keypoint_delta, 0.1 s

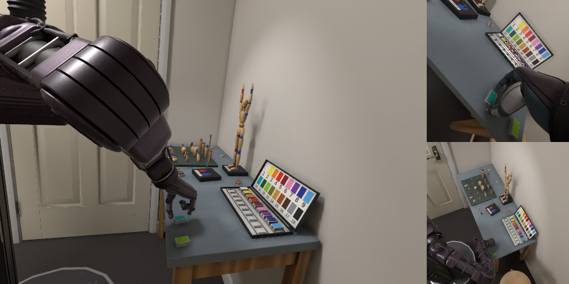R -50 319 481, 0 100 0, 89 0 46, 25, tips 13 13 104, 13 65 105, 5 36 62, -8 34 55, -18 33 50. Base. Camera 345, 3 22 97, 99 -12 0

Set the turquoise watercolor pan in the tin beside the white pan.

R500510499505500504492500498t500505500i499496500m500500499r500500499l500500500
